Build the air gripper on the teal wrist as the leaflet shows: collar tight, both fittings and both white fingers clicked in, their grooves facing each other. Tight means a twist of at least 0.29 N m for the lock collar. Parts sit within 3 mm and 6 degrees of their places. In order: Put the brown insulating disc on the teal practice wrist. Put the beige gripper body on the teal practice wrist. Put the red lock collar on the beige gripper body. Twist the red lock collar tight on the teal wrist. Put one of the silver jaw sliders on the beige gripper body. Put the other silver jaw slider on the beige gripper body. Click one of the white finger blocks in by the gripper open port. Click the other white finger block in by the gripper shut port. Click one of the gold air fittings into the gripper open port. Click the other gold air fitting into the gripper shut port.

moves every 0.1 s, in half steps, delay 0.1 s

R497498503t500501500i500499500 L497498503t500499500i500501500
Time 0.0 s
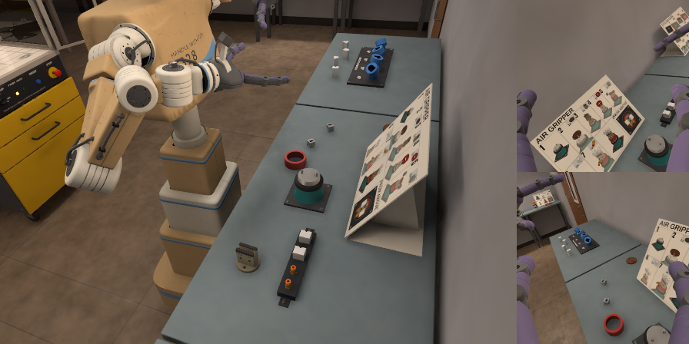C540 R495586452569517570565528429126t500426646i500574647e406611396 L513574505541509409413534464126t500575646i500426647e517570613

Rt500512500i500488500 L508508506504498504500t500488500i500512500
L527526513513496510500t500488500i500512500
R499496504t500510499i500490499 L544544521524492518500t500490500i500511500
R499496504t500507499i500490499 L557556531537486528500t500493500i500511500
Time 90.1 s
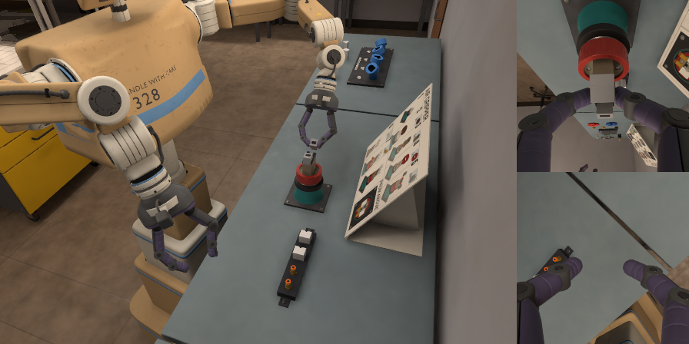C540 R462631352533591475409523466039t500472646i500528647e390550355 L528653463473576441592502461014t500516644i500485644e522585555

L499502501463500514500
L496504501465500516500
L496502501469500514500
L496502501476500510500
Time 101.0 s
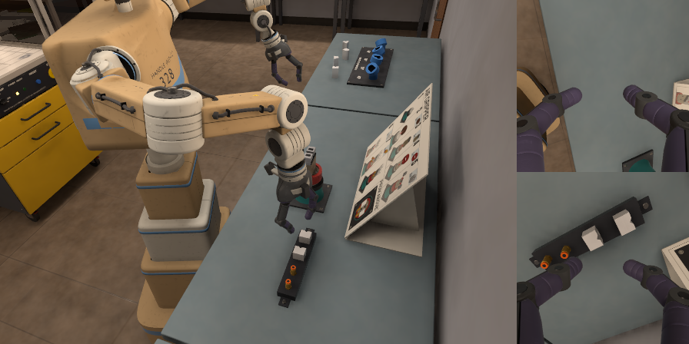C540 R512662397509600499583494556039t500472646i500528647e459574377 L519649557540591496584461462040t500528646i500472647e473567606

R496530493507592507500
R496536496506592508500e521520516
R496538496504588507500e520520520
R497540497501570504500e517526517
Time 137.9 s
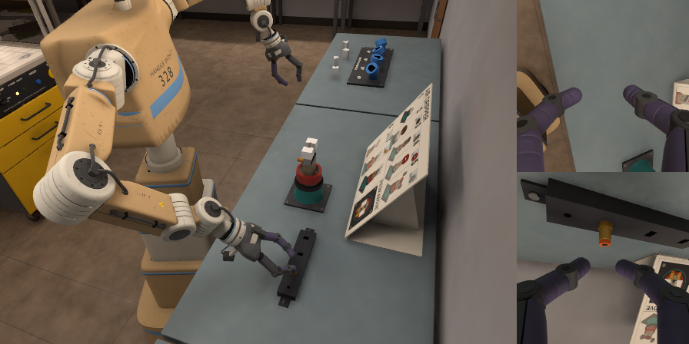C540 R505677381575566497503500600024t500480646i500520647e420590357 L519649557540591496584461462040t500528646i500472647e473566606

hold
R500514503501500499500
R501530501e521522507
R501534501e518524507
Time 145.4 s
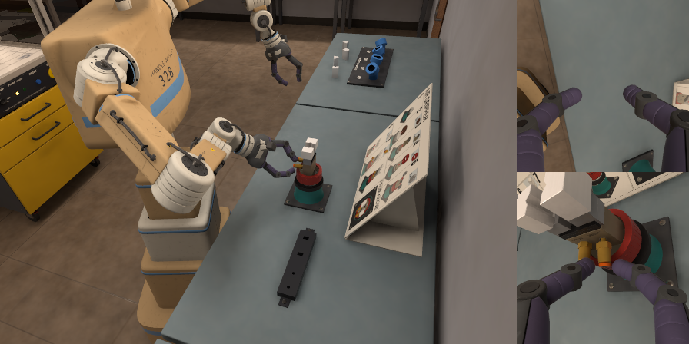C540 R510663454578560517470560426017t500483646i500517646e457609381 L519649557540591496584461462040t500528646i500472647e473566606

Re504508510
hold
hold
hold
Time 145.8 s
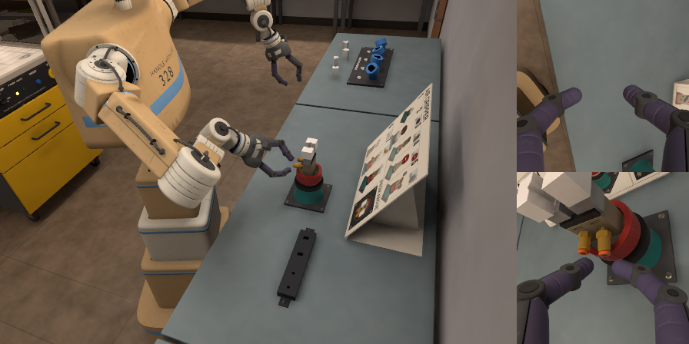C540 R509663454578560517470560426017t500483646i500517646e458609382 L519649557540591496584461462040t500528646i500472647e473566606

hold
Rt500505500i500496500
hold
Rt500505500i500496500
Rt500505500i500496500
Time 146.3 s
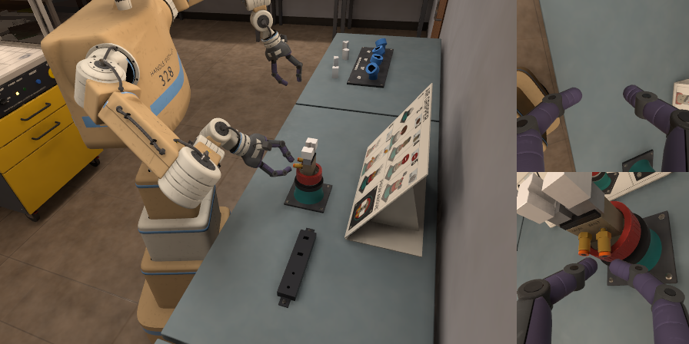C540 R509663454579559517470560426009t500488646i500513646e458609382 L519649557540591496584461462040t500528646i500472647e473566606

Rt500505500i500496500
Rt500505500i500496500
Rt500504500i500495500
Rt500503500i500495500
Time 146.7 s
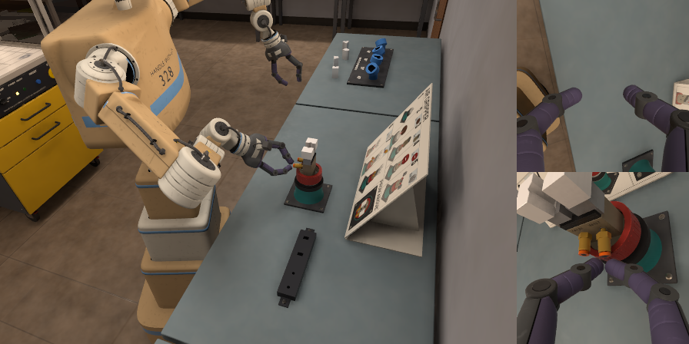C540 R509663454579559517470560426000t500493646i500509646e458609382 L519649557540591496584461462040t500528646i500472647e473566606

R499498501i500495500
R507498499t500510496i500487494
R511498494t500505498i500494497
R513500490
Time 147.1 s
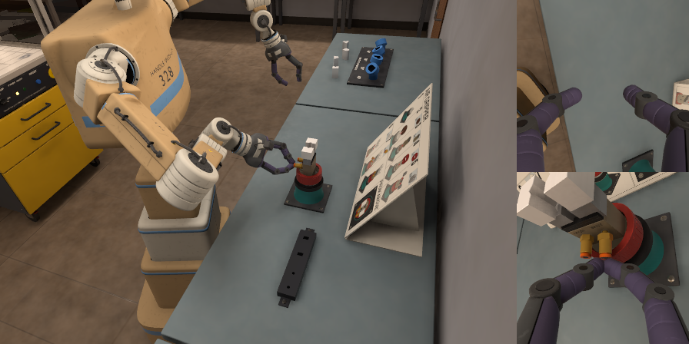C540 R510663454579559517470560426000t500495646i500507647e457610382 L519649557540591496584461462040t500528646i500472647e473566606

R513504493t500509496i500487494
R517504492t500521488i500471483
R520502492t500531478i500458467
Rt500534475i500455462
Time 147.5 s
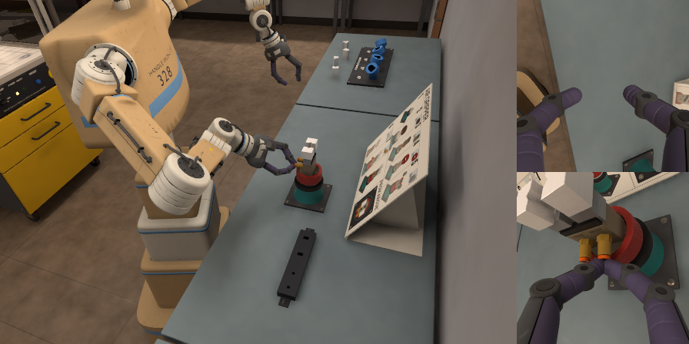C540 R512663454578560518471560426000t500496645i500506645e454611379 L518649557541591496584461462040t500528646i500472647e473566606

R517500492t500533476
Rt500532476i500455463
hold
Re508490503
Re523470506
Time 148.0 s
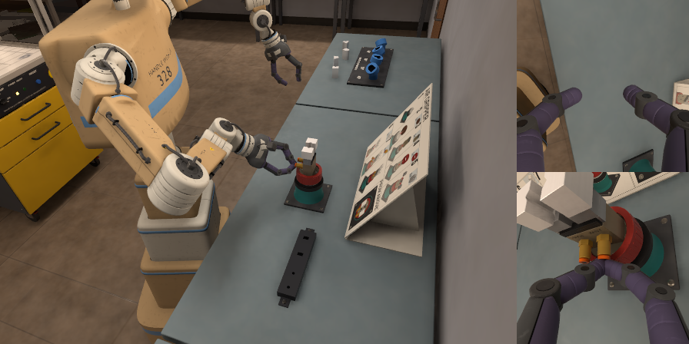C540 R512663454578560518471560426000t500497645i500506645e454611379 L518649557541591496584461462040t500528646i500472647e473566606

Re534454509
Re537448511
Re538448518
Re537448523
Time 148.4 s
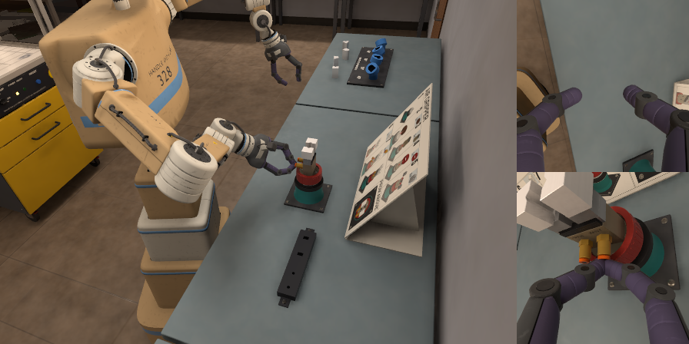C540 R512663454578560518471560426000t500497645i500506645e461601382 L519649557541591496584461462040t500528646i500472647e473566606

R510500493t500529479i500458467e532454524
R497498497t500510492i500478486e525468523
R479494504t500481500i500513500e532466535
R458490514500500500500t500472502i500532502e554440568
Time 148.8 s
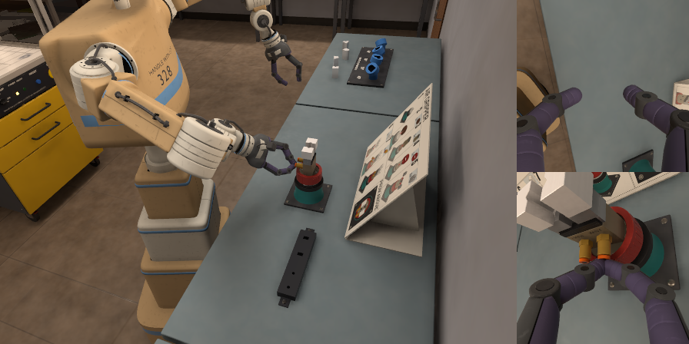C540 R511663454578560517470561426000t500494645i500505644e468592387 L519649557540591496584461462040t500528646i500472647e473566606

R446476517t500471502i500533503e541442555
R448452518t500481501e483524477
R455438511499502499500e446582432
R470450496e451572445
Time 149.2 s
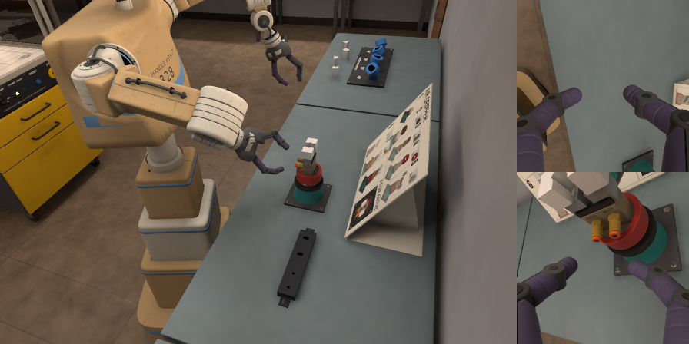C540 R503658459578560518471561426053t500465646i500535647e471588392 L519649557540591496584461462040t500528646i500472647e473566606

R480460508501498499500e455572469
R489466511501498499500e435604469
R496476499499502499500e442586479
Re470538487
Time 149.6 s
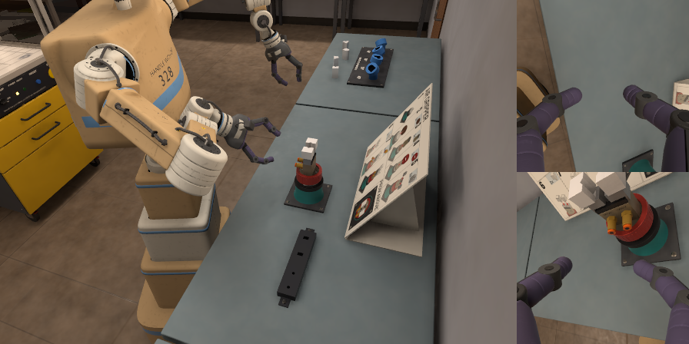C540 R498649459578561517470560426059t500462646i500538647e457610382 L519649557540591496584461462040t500528646i500472647e473566606

hold
hold
hold
hold
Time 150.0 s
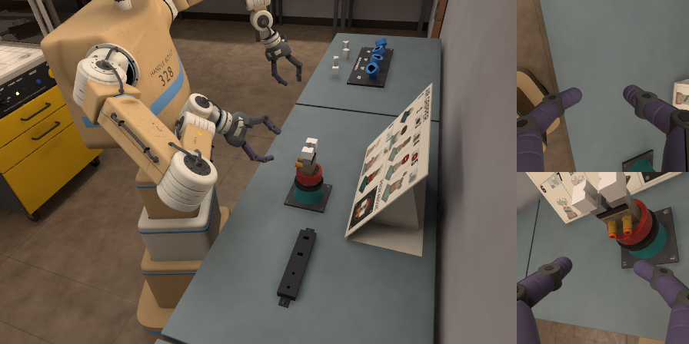C540 R499648459578560517470560426059t500462646i500538647e456611382 L519649557540591496584461462040t500528646i500472647e473566606

hold
hold
hold
hold
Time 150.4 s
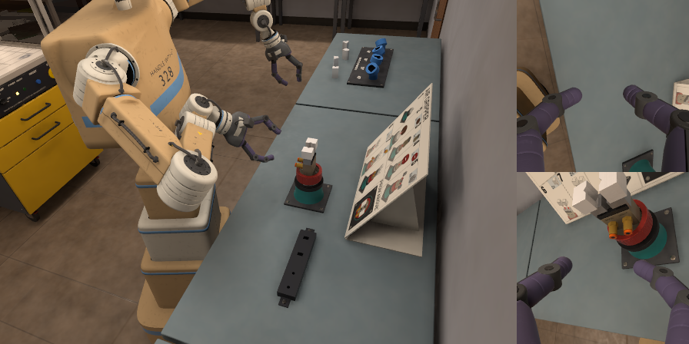C540 R499648459578560517470560426059t500462646i500538647e456611382 L519649557540591496584461462040t500528646i500472647e473566606

hold
hold
hold
hold
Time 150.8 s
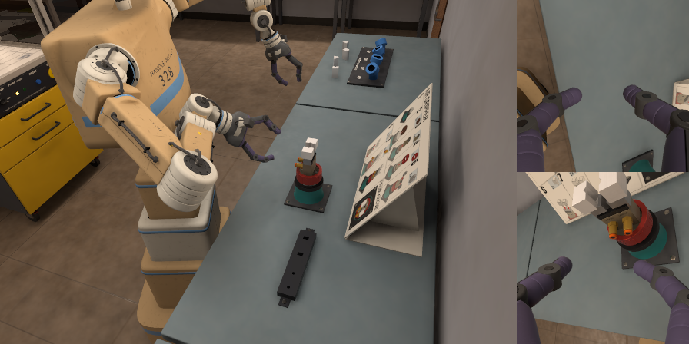C540 R499648459578560517470560426059t500462646i500538647e456611382 L519649557540591496584461462040t500528646i500472647e473566606

done
